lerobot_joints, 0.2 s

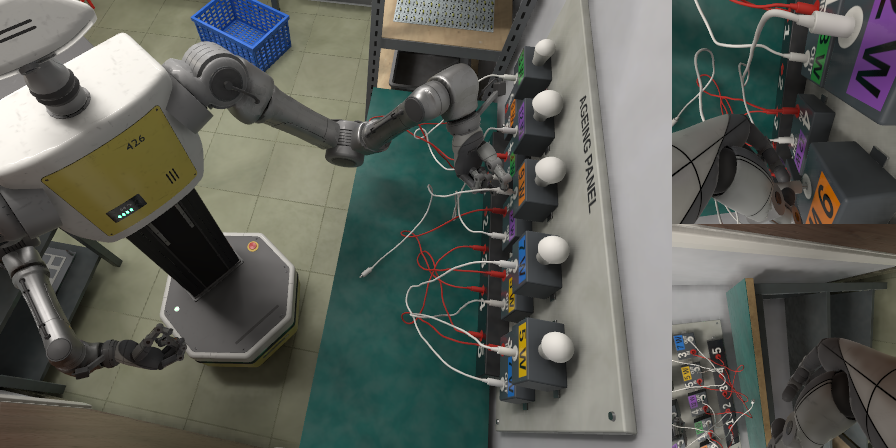R joints -41 12 4 125 97 -64 50, 265 -158 868, 14 94 31, 70 13 -70, 10, tips 17 32 122, 18 70 123, 7 47 80, -11 43 71. L joints 19 33 31 120 49 -105 172, 604 528 1136, 97 -21 -12, 12 -2 99, 0, tips 18 -39 122, 20 -60 123, 7 -48 70, -11 -46 62. Torso joints 796. Base. Camera 693 -6 1868, -34 29 -90, 69 72 -2
{"right_j1.pos": -40.8, "right_j2.pos": 12.1, "right_j3.pos": 3.8, "right_j4.pos": 125.3, "right_j5.pos": 96.8, "right_j6.pos": -64.4, "right_j7.pos": 49.8, "right_grip.pos": 10, "right_thumb_x.pos": 16.6, "right_thumb_y.pos": 31.8, "right_thumb_z.pos": 122.2, "right_index_x.pos": 18.0, "right_index_y.pos": 69.9, "right_index_z.pos": 123.2, "right_middle_x.pos": 6.8, "right_middle_y.pos": 46.9, "right_middle_z.pos": 79.9, "right_ring_x.pos": -10.6, "right_ring_y.pos": 43.4, "right_ring_z.pos": 71.2, "left_j1.pos": 19.1, "left_j2.pos": 33.5, "left_j3.pos": 31.4, "left_j4.pos": 120.2, "left_j5.pos": 48.7, "left_j6.pos": -104.7, "left_j7.pos": 171.8, "left_grip.pos": 0, "left_thumb_x.pos": 17.7, "left_thumb_y.pos": -38.6, "left_thumb_z.pos": 122.2, "left_index_x.pos": 19.9, "left_index_y.pos": -60.0, "left_index_z.pos": 123.4, "left_middle_x.pos": 7.2, "left_middle_y.pos": -48.0, "left_middle_z.pos": 69.5, "left_ring_x.pos": -10.9, "left_ring_y.pos": -46.0, "left_ring_z.pos": 61.8, "t1.pos": 796.4, "forward.pos": 0.0, "left.pos": 0.0, "turn_left.pos": 0.0}

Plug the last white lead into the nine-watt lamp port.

{"right_j1.pos": -40.8, "right_j2.pos": 12.1, "right_j3.pos": 3.8, "right_j4.pos": 125.3, "right_j5.pos": 96.7, "right_j6.pos": -64.4, "right_j7.pos": 49.9, "right_grip.pos": 10, "right_thumb_x.pos": 16.8, "right_thumb_y.pos": 32.0, "right_thumb_z.pos": 122.2, "right_index_x.pos": 17.9, "right_index_y.pos": 69.6, "right_index_z.pos": 123.1, "right_middle_x.pos": 6.6, "right_middle_y.pos": 46.9, "right_middle_z.pos": 79.6, "right_ring_x.pos": -10.6, "right_ring_y.pos": 43.9, "right_ring_z.pos": 71.2, "left_j1.pos": 19.3, "left_j2.pos": 33.6, "left_j3.pos": 31.3, "left_j4.pos": 119.6, "left_j5.pos": 48.6, "left_j6.pos": -104.4, "left_j7.pos": 171.6, "left_grip.pos": 0, "left_thumb_x.pos": 22.7, "left_thumb_y.pos": -74.6, "left_thumb_z.pos": 101.3, "left_index_x.pos": 26.9, "left_index_y.pos": -28.0, "left_index_z.pos": 97.4, "left_middle_x.pos": 7.2, "left_middle_y.pos": -48.0, "left_middle_z.pos": 68.5, "left_ring_x.pos": -11.0, "left_ring_y.pos": -46.0, "left_ring_z.pos": 60.8, "t1.pos": 796.4, "forward.pos": 0.0, "left.pos": 0.0, "turn_left.pos": 0.0}
